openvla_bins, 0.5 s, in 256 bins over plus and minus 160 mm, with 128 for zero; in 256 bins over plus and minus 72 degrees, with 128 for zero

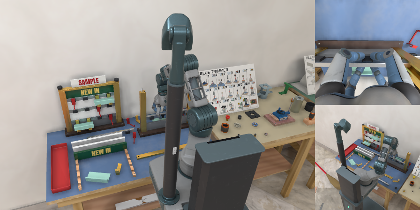R 29 63 1674, -2 84 55, -90 -25 36, 28, tips 0 -24 156, 23 0 157, 0 23 156, -23 0 156. Base. Camera 1096, 2 -83 -55

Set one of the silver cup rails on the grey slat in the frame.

127 146 140 128 128 128 21 128 128 128 128 128 128 128 128 129 128 128 128 128 128 128
